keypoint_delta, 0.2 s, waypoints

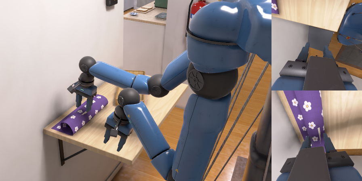R -220 744 1205, -14 99 8, 88 16 -44, 45. L -62 726 915, -25 96 12, 86 28 -42, 50. Base. Camera 828, 2 48 88, 100 -3 0

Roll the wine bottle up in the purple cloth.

R545511478433466533495514501 L501500500500499499500499499 B500500500
